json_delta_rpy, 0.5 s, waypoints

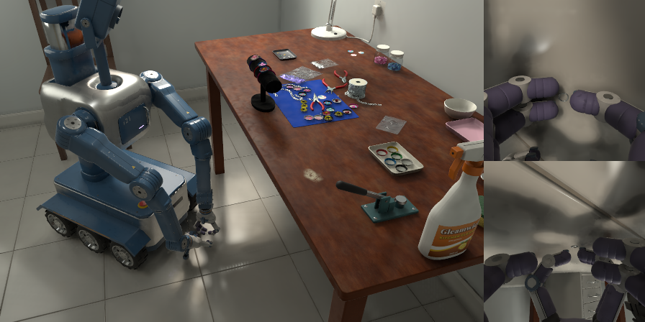R 417 41 21, -1 76 -65, -100 -4 -3, 46, tips 0 -32 130, 12 31 131, -12 31 130. L 402 99 4, -3 0 -100, 98 17 -3, 9, tips 0 14 130, 12 -13 131, -12 -12 131. Camera 1230 -1018 1411, -40 71 -58, 88 48 -2

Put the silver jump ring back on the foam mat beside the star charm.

{"right": {"position": {"x": -8.1, "y": 1.2, "z": -0.5}, "rotation": {"roll": 0.0, "pitch": 0.2, "yaw": 5.9}, "grip": 0.37, "thumb": {"thumb_x": 0.0, "thumb_y": -0.1, "thumb_z": 0.0}, "index": {"index_x": 0.0, "index_y": 0.5, "index_z": 0.3}, "middle": {"middle_x": 0.0, "middle_y": -0.4, "middle_z": 0.1}}, "left": {"position": {"x": -0.2, "y": -0.2, "z": -3.8}, "rotation": {"roll": -0.4, "pitch": -0.2, "yaw": 0.0}, "thumb": {"thumb_x": 0.0, "thumb_y": 0.4, "thumb_z": 0.4}, "index": {"index_x": 0.0, "index_y": -0.2, "index_z": -0.1}, "middle": {"middle_x": 0.0, "middle_y": -0.2, "middle_z": -0.1}}}
